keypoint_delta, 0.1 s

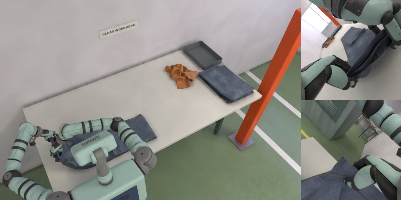R -509 1437 815, 2 100 1, -87 2 -49, 5, tips 13 32 103, 18 50 105, 4 51 104. L -574 1438 920, 1 100 1, -87 1 -49, 6, tips 15 -35 103, 18 -52 104, 3 -53 104. Base. Camera 1554, 2 75 66, 100 -3 0

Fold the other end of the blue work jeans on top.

R510477504492501496501500502t502512495i499492497m500496499 L510477506505500500495500494t500490496i500509497m500502499 B500500500
